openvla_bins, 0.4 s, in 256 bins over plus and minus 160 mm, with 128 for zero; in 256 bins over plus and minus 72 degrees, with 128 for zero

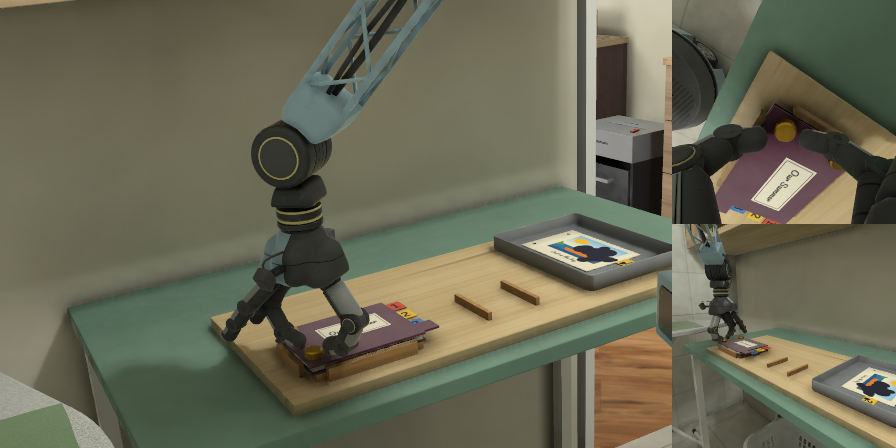R -29 169 1163, 9 95 31, -83 -10 55, 31, tips 0 -29 157, 30 125 157, 0 26 160, -30 125 157. Camera 574, -9 -95 -31

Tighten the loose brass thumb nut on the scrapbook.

128 127 128 121 55 105 53 128 128 128 128 128 128 128 128 128 128 128 128
